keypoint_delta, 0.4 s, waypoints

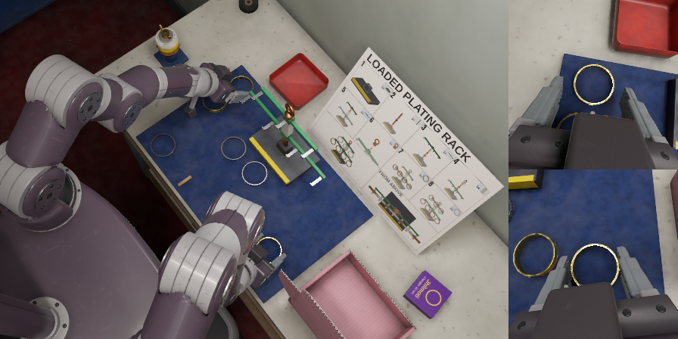R 44 1356 279, 47 72 51, 74 0 -67, 63. L -43 1330 710, 49 78 38, 62 0 -79, 80. Base. Camera 1387, 1 94 34, 100 -1 0

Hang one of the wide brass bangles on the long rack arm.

R496469512512501492504483520 L500500500 B501500500
